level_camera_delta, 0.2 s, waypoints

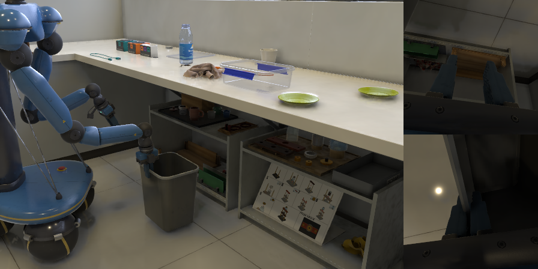R -248 798 1702, 5 100 4, 81 -6 59, 8. L -457 639 1975, 37 88 29, -62 0 78, 40. Base. Camera 1091, 0 33 94, 100 0 0

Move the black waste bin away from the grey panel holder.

R425500542500504499492 L500500500500500500500 B500500500
